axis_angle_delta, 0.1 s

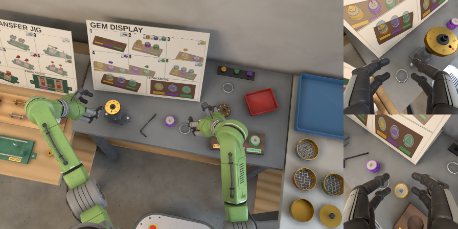R 567 9 60, 39 39 -83, 71 -71 0, 47, tips 18 -31 147, 18 32 147, -18 32 146, -18 -32 147. L 537 410 71, 43 -36 -82, -64 -77 0, 49, tips 18 32 147, 18 -32 147, -18 -32 147, -18 32 147. Base. Camera 176 41 1301, 30 6 -95, 20 -98 0

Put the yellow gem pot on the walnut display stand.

right position: 0.1 -0.1 -0.1; rotation: -0.23 -0.01 -0.97 0.3; gripper: 4.8; thumb: 0.0 0.0 0.0; index: 0.0 0.0 0.0; middle: 0.0 0.0 0.0; ring: 0.0 -0.1 0.0
left position: 0.0 0.0 0.0; gripper: 4.9; thumb: 0.0 0.0 0.0; index: 0.0 0.0 0.0; middle: 0.0 0.0 0.0; ring: 0.0 0.0 0.0
base: 0.0 0.0 0.0
